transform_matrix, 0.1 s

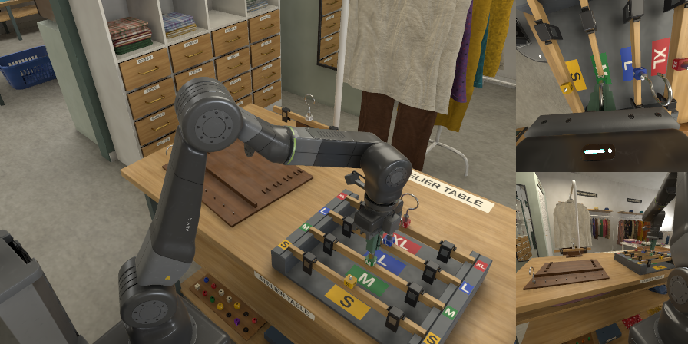R 461 -327 135, 0 0 -100, 98 -20 0, 3. Base. Camera -178 -564 834, 59 54 -59, 65 -76 -5
matrix: 0.196 0.981 0.001 0.461 0.981 -0.196 -0.002 -0.327 -0.002 0.002 -1.000 0.135; gripper: 0.003
base: 0.000 0.000 0.000

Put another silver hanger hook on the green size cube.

matrix: 0.613 0.790 0.000 0.461 0.790 -0.613 -0.001 -0.326 -0.001 0.000 -1.000 0.133; gripper: 0.000
